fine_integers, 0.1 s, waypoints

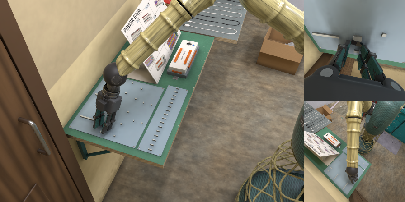R 934 -3 29, 28 29 -91, -86 51 -10, 30. Camera 650 665 926, 8 -67 -74, -100 -9 -3
93373,-307,2900,-13819,23599,1563,3022

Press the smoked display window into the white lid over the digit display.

93399,-335,2725,-13801,23587,1547,2696
